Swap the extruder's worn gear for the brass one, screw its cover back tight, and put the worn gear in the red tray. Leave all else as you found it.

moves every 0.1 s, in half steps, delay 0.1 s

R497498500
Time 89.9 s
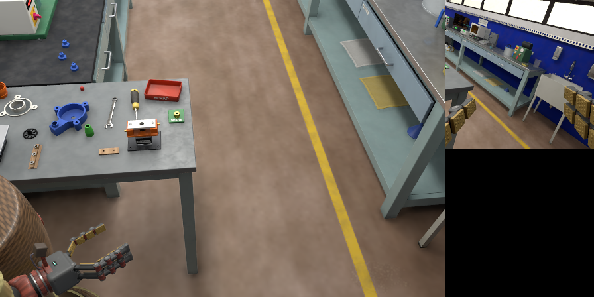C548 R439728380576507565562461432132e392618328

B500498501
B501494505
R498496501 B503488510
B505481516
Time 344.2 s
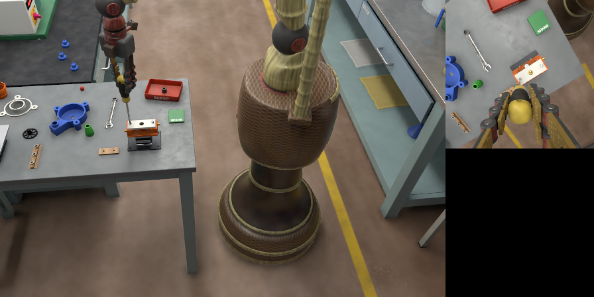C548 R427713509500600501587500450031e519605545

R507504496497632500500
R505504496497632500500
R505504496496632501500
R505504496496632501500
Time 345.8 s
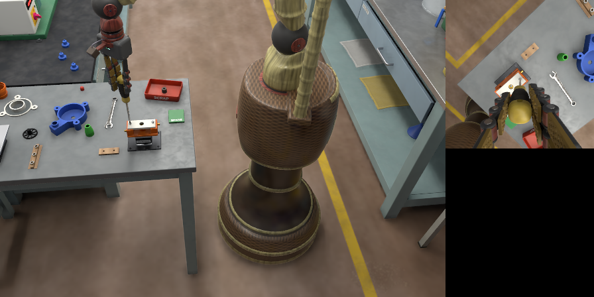C548 R425714506500600500416500555031e517605544

hold
hold
R504490502498470501500
R506480500500436500500
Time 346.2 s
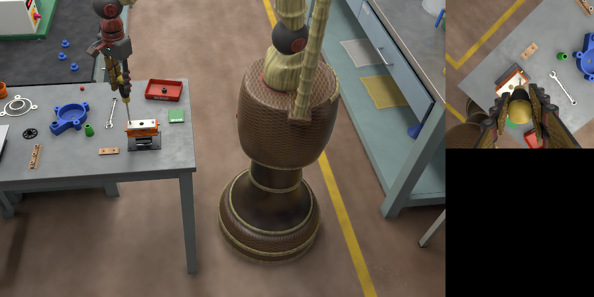C548 R425714506500600500416500554031e517606544

R508476501501404502500
R511484501501384502500
R513492502501372502500
R511496504503370500500
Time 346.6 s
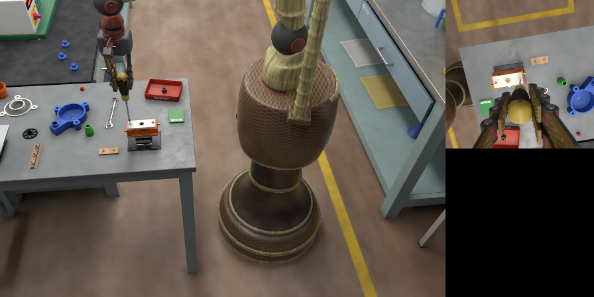C548 R426711506500600499401500488031e519605545

R508496506503370500500
R506496508503370500500
R506496508503370500500
R506496508503370500500
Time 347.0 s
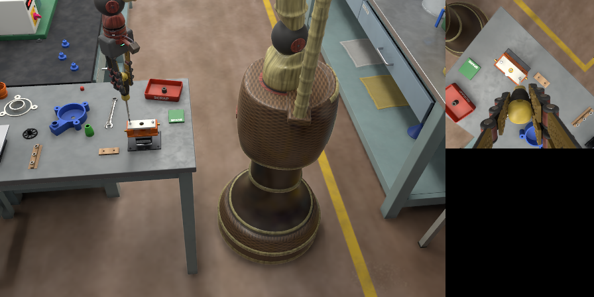C548 R427711507501600500448500415031e520604545

R504496507503370500500
R502494509503370500500
R499496508503370500500
R499496508501370502500
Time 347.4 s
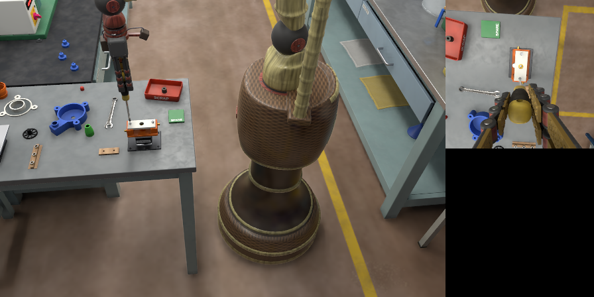C548 R428711508501600501534501406031e520604545

R498496507501370502500
R498496507501370502500
R497496505503370500500
R495496504504370502500
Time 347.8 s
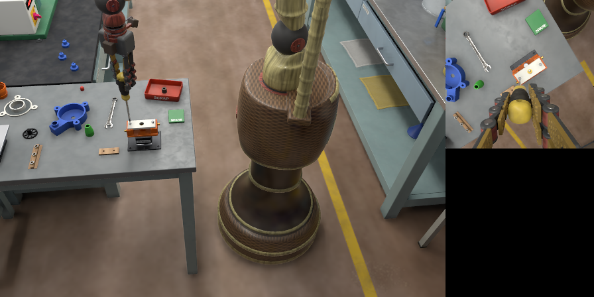C548 R427711509500600501595500468031e520604546

R496496501503370503500
R497496500501370502500
R497496500501370502500
R497496497503374500500
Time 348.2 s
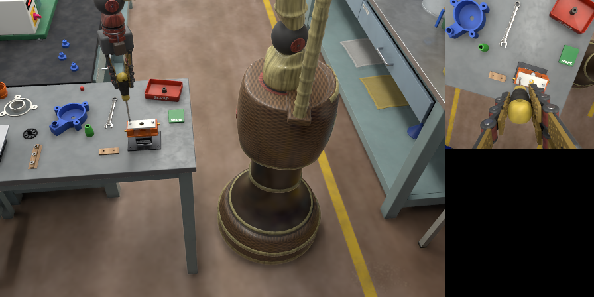C548 R426711509499600501584500554031e520604546

R499500496503384500500
R500502497501402502500
R502502499500438500500
hold
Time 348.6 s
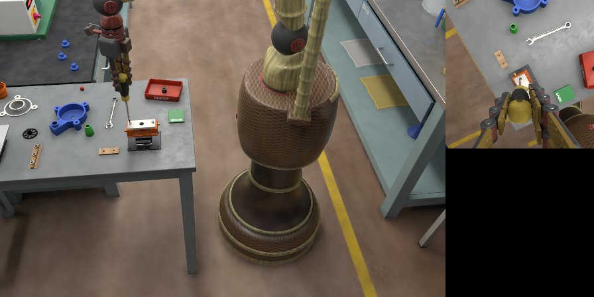C548 R425712508499600500525500597031e519605545

R504496502500496500500
hold
hold
R503506503
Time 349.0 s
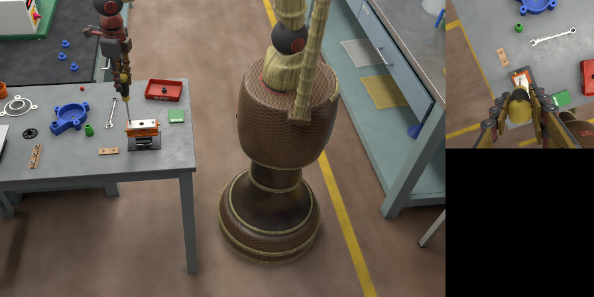C548 R425712508499600500520500598031e518605545

R503514503500506500500
R502514506500538500500
R504508505497578500500
R505508506497608500500
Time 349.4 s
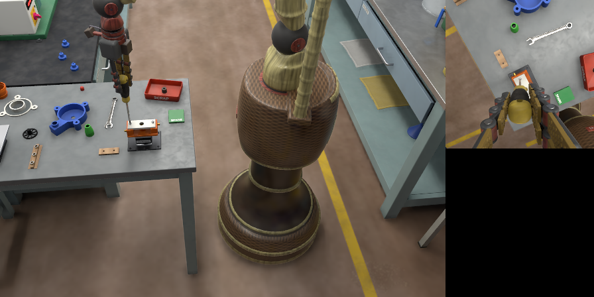C548 R425713508499600500536500593031e518605545

R506506508497624500500
R508506506497630500500
R510506505497630500500
R510506502497630500500
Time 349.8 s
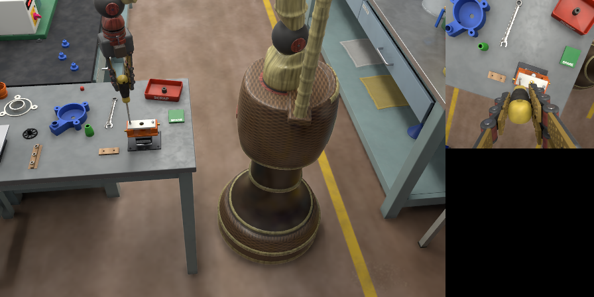C548 R426714509499600501593500536031e518605545

R510506502497630500500
R508504501497632500500
R508504501497632500500
R507504499497632500500
